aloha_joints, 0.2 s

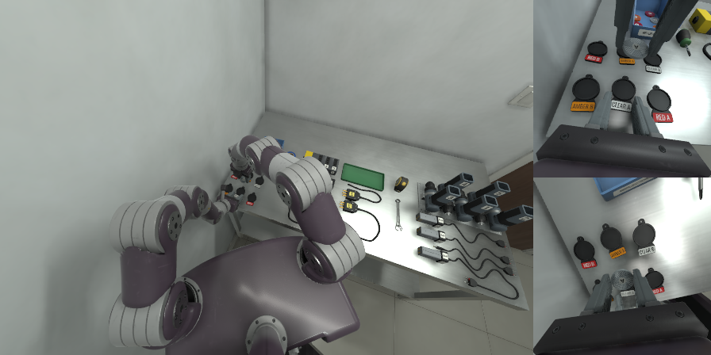R joints -15 53 47 39 -4 37 -117, 543 -68 80, 7 -3 -100, -70 -71 -3, 39. L joints -16 55 72 46 152 45 4, 489 -12 19, 59 -51 -62, -66 -75 -1, 37. Torso joints 831. Camera 11 -21 893, 52 -16 -84, -30 -95 0
[-0.283, 0.956, 1.253, 0.799, 2.656, 0.778, 0.067, 0.39, -0.267, 0.933, 0.819, 0.672, -0.075, 0.652, -2.040, 0.41, 0.831]

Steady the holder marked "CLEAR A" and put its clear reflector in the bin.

[-0.284, 0.955, 1.253, 0.799, 2.657, 0.778, 0.067, 0.29, -0.256, 0.809, 0.936, 0.708, -0.353, 0.511, -1.816, 0.31, 0.831]
